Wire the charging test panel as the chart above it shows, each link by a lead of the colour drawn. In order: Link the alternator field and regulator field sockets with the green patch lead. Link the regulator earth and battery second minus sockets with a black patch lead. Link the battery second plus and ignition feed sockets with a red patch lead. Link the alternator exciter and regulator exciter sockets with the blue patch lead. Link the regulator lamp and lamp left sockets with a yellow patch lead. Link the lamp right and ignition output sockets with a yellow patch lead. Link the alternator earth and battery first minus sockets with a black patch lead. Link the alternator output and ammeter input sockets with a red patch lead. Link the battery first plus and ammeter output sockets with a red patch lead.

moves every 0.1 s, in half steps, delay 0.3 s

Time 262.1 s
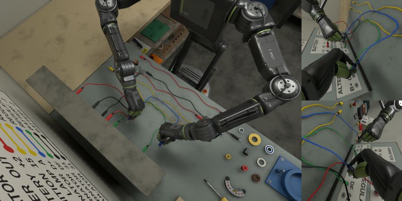C567 R468705320459579455574500433000t514537625i517559626m506545563r490543556l478542551e448646427 L503703287460579453576500435001t516464625i516442626m507455564r490457557l478458552e605650325

R494504498t501509497i500491497 L492502496t500491498i500508498e484510503
Rt501508498i500492498m500499501r500499501l500499500 Lm500500501r500500501l500500501e492506502
R500500504i501492498l500499501 L500498502i501509497
Rm500499502r500499501 Lt501492497m500500502l501501501
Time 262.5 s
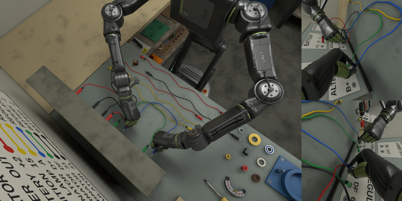C567 R463711313459579455575501433000t515537625i516559626m506545563r490543556l478542551e452651422 L497708281460579453576500435000t516464625i516442626m507455563r490457556l479458551e595654325

Ri501491497r500500501
hold
hold
L500496504
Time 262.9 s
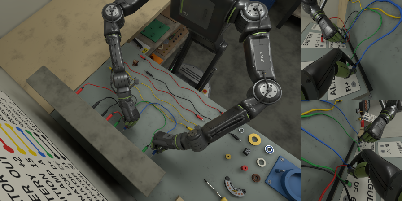C567 R462711313459579455575501433000t514537625i516559626m507544564r490542557l478541552e452652422 L497709281460579453576500436001t515464625i516442626m507455564r490457557l478459552e595654325

L500496506
R500496506
L500496504
hold
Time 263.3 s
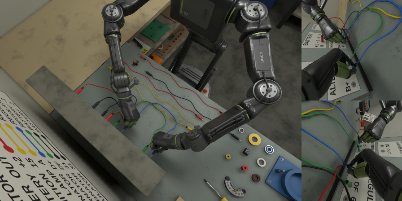C567 R462711313459579455574501433000t515536625i516559626m507544565r490542558l478541552e452652422 L497709281460579453576500436001t515465625i516442626m507455565r490457558l479459552e595654325

hold
R498496502498502500500 L500496498498504504500
R492494500498504500500 L498496494494506506500
R490496497 L496498494
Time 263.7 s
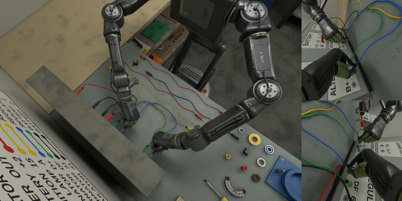C567 R462711313459579455574501433000t515536625i516559626m507544565r490542558l478541552e452652422 L497708281460579453577500436001t515465625i516442626m507455565r490457558l479459552e595654325

R494496496 L494496496
R496498498 L494498498
R496498498 L496498498
Lt500491498r500500501l500500501
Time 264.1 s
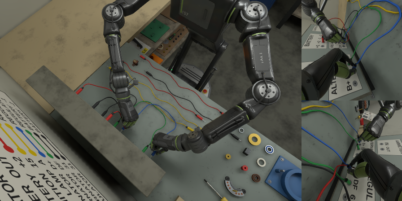C567 R460711312458579455573500432000t515536625i516559626m507544565r490542558l478541552e453652422 L496708279457576452575500434001t515465625i516442626m507455565r490457558l479459552e595656325

R500496502 L498496502
hold
hold
hold
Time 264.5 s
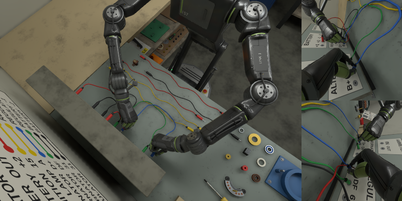C567 R460711311458579455573500432000t515536625i516559626m507544565r490542558l478541552e453653421 L496708278457576452575500434001t515465625i516442626m507455565r490458558l479459553e593656325

R500498502500502502500t501511497i502490497 L498498502498500502500t500489497i502510497r500500499
R498496498i502489497l501500500 L496498500498502504500m500500499l500500499
R494496496500502500500m500501499r499500499 L496498498r499500498
R492498496 L492498496t499489496i501512496l500499499
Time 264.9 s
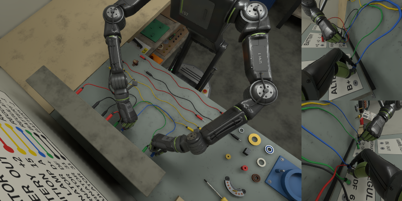C567 R460711311458579455573500432000t515536625i516559626m507544565r490542558l478541552e454653421 L496708278457576452575500434001t515464625i516442626m507455565r490457559l479459553e593656325

R490500495t501514496i502487496m500501499l500500499 L492498494t499487495i502514495m500500499l500499499
R490500497t501516495i502485495m500500499r500501499 L492498494t499485495i503515495r500499499
R490500497t500518494i502484494l500501499 L492498494t499484494i503517494m500500499
R494500498t501519493i503481493 Lt500482493i503519493
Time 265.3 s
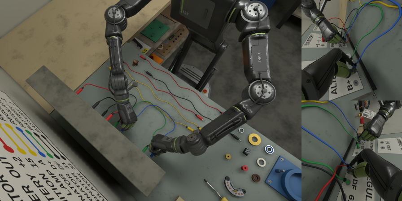C567 R459710310457579456572501431000t516536625i516558626m507545564r490542557l478541552e455653419 L495708278456575452574501433000t516464625i516442626m507455564r490458557l478458552e591657326

R494498500t501521492i503480492 Lt500480493i503520492
Rt502522492i503479492 L496496500i502520492
Lt500481493
hold
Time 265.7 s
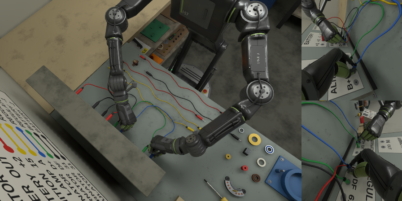C567 R458711309457579456572501431000t516537625i517558626m507545563r490543556l478542551e456654419 L494708276456575452574501433000t516463624i518442627m507455563r490457556l478458551e590658326

hold
hold
R496498504500498500500t501520493i502481493 L498496500500500498500t500490497i502510497
R498498508500496498500t500510496i501490496m500499504r500498503l501498503 L500494502502500496500t499500500i500501500
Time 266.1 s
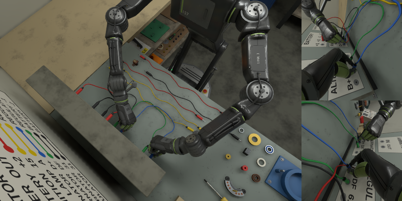C567 R458711309457578455572501431000t516537625i517558626m507545563r490543556l478542551e456654418 L494708276456575452574500433000t516463625i516442626m507455563r490457556l478458551e590658326

R501500512t499499498i498499498m500500506r500498507l501498506 L504496506t500502500i500498500
R507500516500498500500t499496499i498503499m500498508r500498508l501498507 L507498512t500504500i499496500e510496499
R519500525t500495500m500500506e487484511 L519502523i499496499e526492497
R526500533t501503500i501495499m500500505r500499503l500499503 L526502531t500498500i500502500
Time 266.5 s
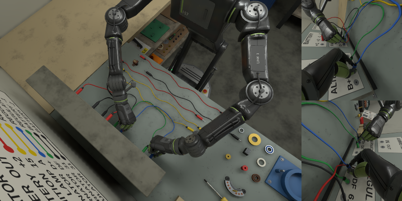C567 R458711309458579455574500432000t515537625i517559626m507544566r490542558l478541553e455654419 L494708277457577453574500433002t516465625i516441627m507455563r490457556l478458551e589657326

R519498525t502513496i502486496m500501500r500500499l500500499 L519500521
R505498510t502523492i503478492m500500497r500500497l500500497 L504498506t500496500m500500502r500502503l501502503
R496500500t503526488i504476488l501500497 Li501503499m499501507r500501503l500501503
R494500498t502518493i503483493m500500497r500500497l501501498 L494498498m499500505r500502506l500501504
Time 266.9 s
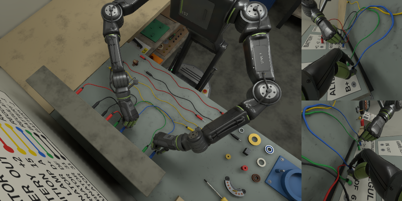C567 R462711314458579454574500433000t515536624i516558625m507544573r490540565l479539559e452651422 L498709281457577452574500433004t516466625i515439626m507455563r490457556l478458551e595655325

R488498493t501512496i502489496m500500497r500500497l501501498 L490498491m500500503r500501503
R479498487t501514495i502487495m500500497l500501498 L485498485m500500502r500500502
R471498482t501515494i502486494m500500497r500501497l500500498 L483500481t499499499m500500502r500500502l500500502
R465500478m500500497l500500498 L481500475500500500500m500500502
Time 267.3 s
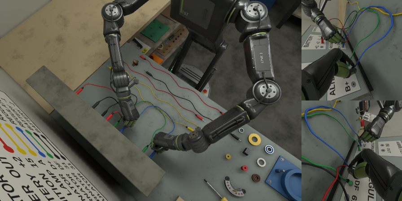C567 R462711313459579455574500433000t516539623i516555624m507544569r490540561l479540555e452651422 L497709280457577452574500433000t516464625i516443626m506456569r490459561l478460555e595656325

R465502478t502516494i503485494m500500497r500501497l500501498 L481500475i499501500m500500504r500500502
R465502480t502518493i503485493m500500497l500501498 L485502483t498497499r500500502l501500501
Rt502522491i503482492m500501498r500501498 L491504489i500504499m500500502
R465500484t501523490i502481491l500501499 Lt498496499i500505498r500501501
